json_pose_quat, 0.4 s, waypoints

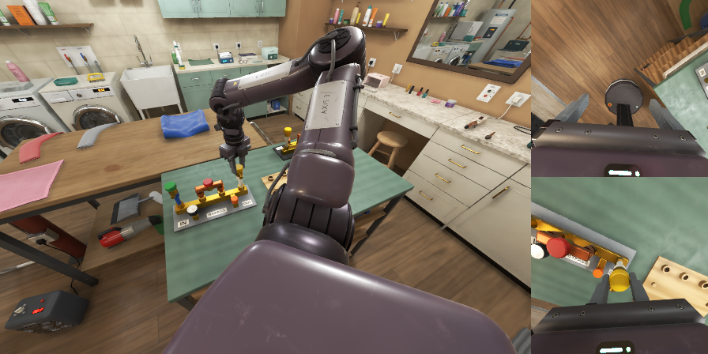R 359 -540 160, 0 1 -100, -31 -95 0, 35. L 471 98 333, 0 0 -100, 0 -100 0, 110. Base. Head -70 44. Camera 83 -81 615, 24 -68 -69, -94 -34 0
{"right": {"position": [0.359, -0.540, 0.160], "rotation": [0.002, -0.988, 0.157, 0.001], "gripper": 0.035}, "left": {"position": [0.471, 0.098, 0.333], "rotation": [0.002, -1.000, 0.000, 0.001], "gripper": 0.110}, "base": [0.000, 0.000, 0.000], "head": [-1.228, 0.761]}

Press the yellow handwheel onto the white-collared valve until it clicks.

{"right": {"position": [0.358, -0.539, 0.170], "rotation": [0.002, -0.988, 0.157, 0.000], "gripper": 0.000}, "left": {"position": [0.469, 0.100, 0.334], "rotation": [0.001, -1.000, 0.000, 0.001]}}
